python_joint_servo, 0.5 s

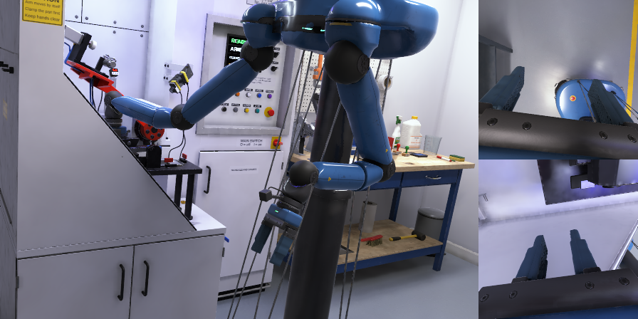R joints 54 40 60 2 -104 -148, 419 -670 1024, -1 7 -100, -100 -7 0, 36. L joints 7 -43 139 0 -70 164, 273 242 986, 42 6 -90, -12 -99 -12, 94. Torso joints 820. Base. Camera 931 1120 1457, -51 -83 -21, -86 50 11
right.servo_j([0.945, 0.698, 1.043, 0.037, -1.806, -2.579])
right.gripper.move(0.036)
left.servo_j([0.128, -0.753, 2.423, -0.006, -1.228, 2.870])
left.gripper.move(0.094)
torso.move(0.820)
base.move(0.000, 0.000, 0.000)

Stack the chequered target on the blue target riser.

right.servo_j([0.962, 0.795, 0.666, 0.168, -1.743, -2.794])
left.servo_j([0.129, -0.753, 2.423, -0.006, -1.228, 2.869])
